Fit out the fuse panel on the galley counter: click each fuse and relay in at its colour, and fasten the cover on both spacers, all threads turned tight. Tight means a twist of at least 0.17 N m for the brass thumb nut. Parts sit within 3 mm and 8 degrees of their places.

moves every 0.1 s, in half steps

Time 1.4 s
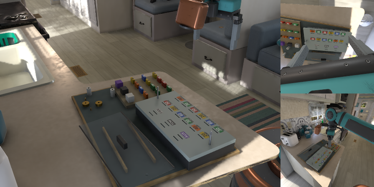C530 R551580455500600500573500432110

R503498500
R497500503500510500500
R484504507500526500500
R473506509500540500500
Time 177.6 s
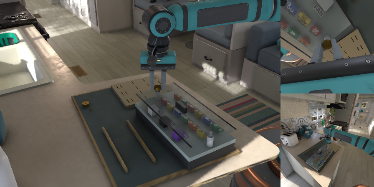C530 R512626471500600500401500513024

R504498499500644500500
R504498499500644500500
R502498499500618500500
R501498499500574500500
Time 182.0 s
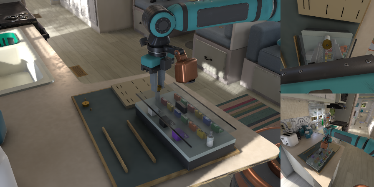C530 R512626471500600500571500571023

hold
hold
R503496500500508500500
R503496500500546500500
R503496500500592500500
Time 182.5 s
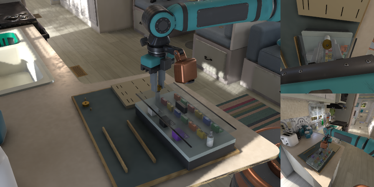C530 R512626471500600500575500566023

R503496500500626500500
R503496499500640500500
R502498501500642500500
R504498501500644500500
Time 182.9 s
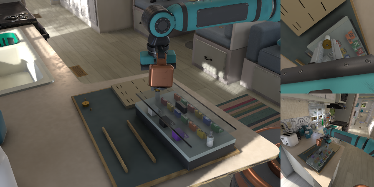C530 R512626471500600500600500496023

R504498500500644500500
R504498501500644500500
R504498500500644500500
R503498500500644500500
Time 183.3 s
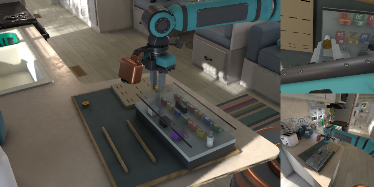C530 R512626471500600500564500424023

R504498501500644500500
R504498500500644500500
R504498499500644500500
R504498500500644500500
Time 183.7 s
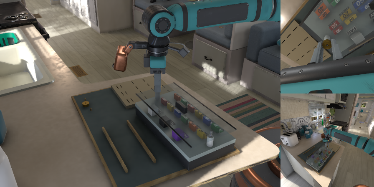C530 R512626471500600500486500401023

R504498499500642500500
R504498499500642500500
R504498500500644500500
R504498499500644500500
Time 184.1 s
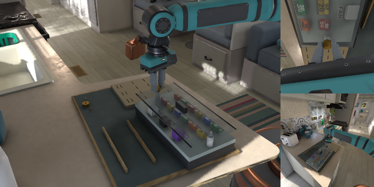C530 R512626471499600500418500443023

R503498499500644500500
R503498499500644500500
R504498499498644500500
R504498498498644500500
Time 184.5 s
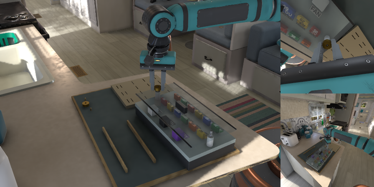C530 R512626471500600500401500513023

R504498499498644500500
R504498498500636500500
R502498499500598500500
hold
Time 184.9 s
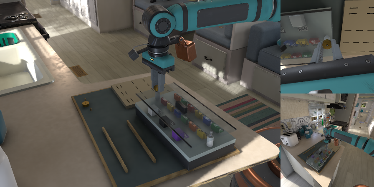C530 R512626471500600500446500584023

R503498499
hold
hold
hold
R503498499500500500510
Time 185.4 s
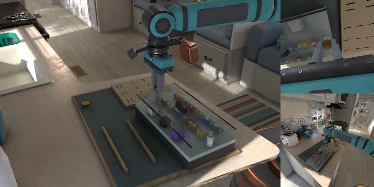C530 R512626471500600500453500588023

hold
R503496499
hold
R502496501500476500500
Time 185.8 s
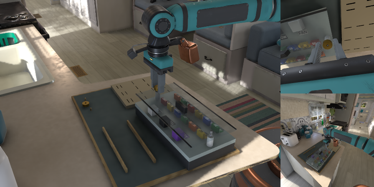C530 R512626471500600501453500588033

R502496501498430499500
R502498501498388499500
R503496500500366500500
R504496499499358501500
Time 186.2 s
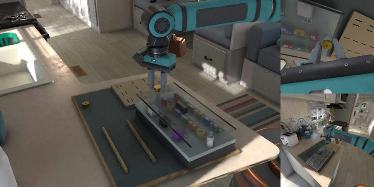C530 R512626471501600500416501554033

R504496500499356503500
R504498500500356500500
R502498502500356500500
R502498500500356500500
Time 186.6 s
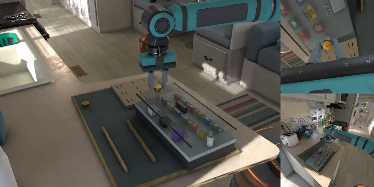C530 R512626471501600500407501464033

R502496501499356502500
R504496500499356502500
R503496500499356502500
R503498500500356500500
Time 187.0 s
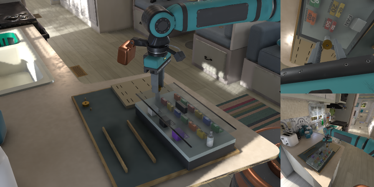C530 R512626471500600500464500407033

R503498501500356500500
R504496501500356500500
R504496500498356500500
R502496500498358500500
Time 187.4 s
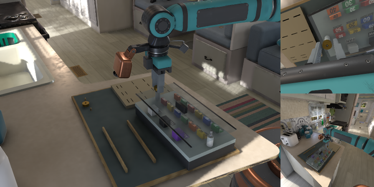C530 R512626471500600500545500411033

R502498501500358500500
R503498499500356500500
R503496500500356500500
R503496501500356500500
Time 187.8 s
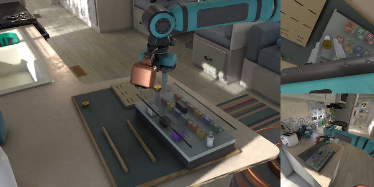C530 R512626471500600501596500473033

R503496501500356500500
R504498499500356498500
R504498500500356498500
R502498500499356498500
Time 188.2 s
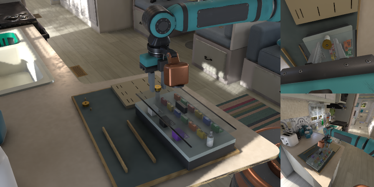C530 R512626471500600500590500544033

R502496501498356499500
R503496500500382500500
R503496500500426500500
hold
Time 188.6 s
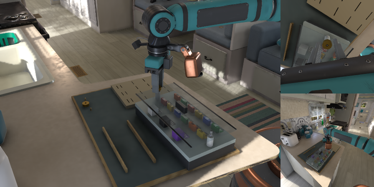C530 R512626471500600500540500592033

hold
hold
hold
R504498499500500500467
hold
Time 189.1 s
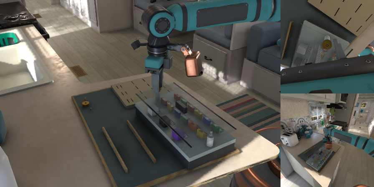C530 R512626471500600500536500593032

hold
hold
R503498501500522500500
R503498501501562502500
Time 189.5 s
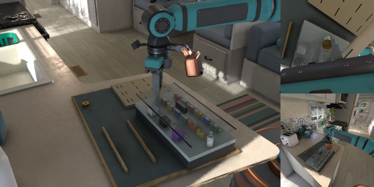C530 R512626471500600500536500593023

R503498501501598502500
R503498501501618502500
R503498500500624500500
R503496500500626500500
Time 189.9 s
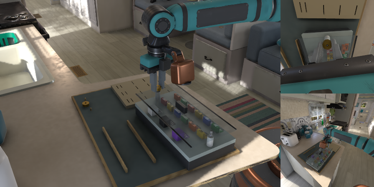C530 R512626471500600500584500554023

R503496499500628500500
R503496499500628500500
R504496501500626500500
R504496500500626500500
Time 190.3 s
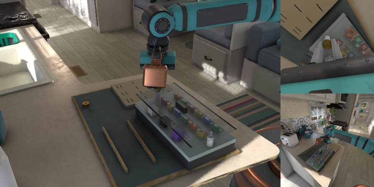C530 R512626471500600500599500483023

R504496499500626500500
R504496501501628502500
R503496501501628502500
R503496500501626502500
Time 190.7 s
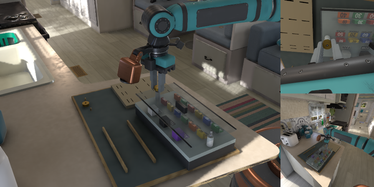C530 R512626471500600500562500421023

R503496500502626501500
R504496500502626501500
R504496499502622501500
R504496500500612500500
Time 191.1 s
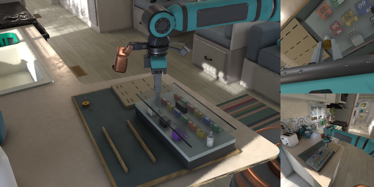C530 R512626471500600500495500400023

R504496500500602500500
R504496499500596500500
R502496499500594500500
R503496501502594499500
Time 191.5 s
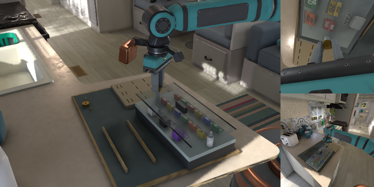C530 R512626471500600500443500418025

R503496500500592500500
R503498500500592500500
R503498500500574500500
R502498501500550500500
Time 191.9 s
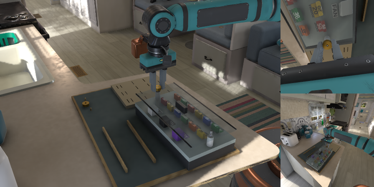C530 R512626471500600500413500451024

hold
hold
hold
hold
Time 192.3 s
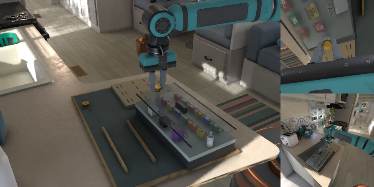C530 R512626471500600500406500465024

R504496501500532500500
R504496501500560500500
R504496499500584500500
R504496499500590500500
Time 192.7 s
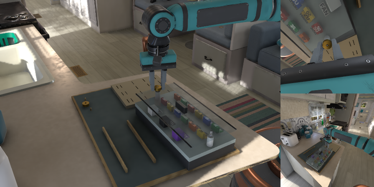C530 R512626471500600499401500490025

R504496500502590500500
R502498500500586500500
R504498499500562500500
hold
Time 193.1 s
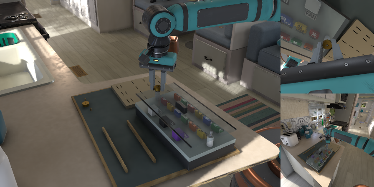C530 R512626471499600500407500536024

hold
hold
hold
R503498501499502498514
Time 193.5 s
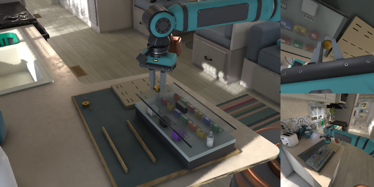C530 R512626471499600500409500541024

hold
hold
hold
R503490501
R502464499
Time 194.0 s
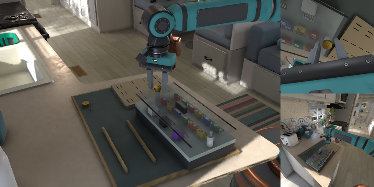C530 R512626471500600500409501542038

R494440501501498502500
R460438505501486502500
R424458511500472500500
R388492515500462500500
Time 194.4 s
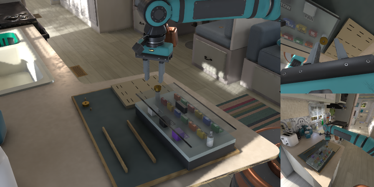C530 R507617471500600500407500536038

R372516518500458500500
R370530519500456500500
R369536520500454500500
R367538519500454500500
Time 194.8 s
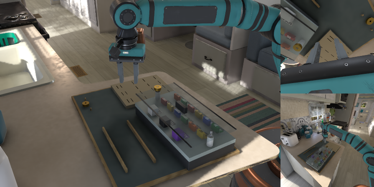C530 R488620474501600500401501515038

R367538518500456502500
R369538517500456502500
R370540518500456502500
R378550519500458502500
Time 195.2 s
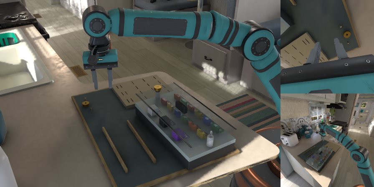C530 R462628477501600500401501486038

R391562517500464502500
R427568509500474500500
R461564506
R489544503
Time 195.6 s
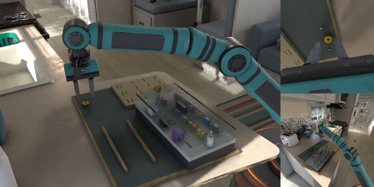C530 R447639479501600500405501469038

hold
R502504501499500502500
hold
hold
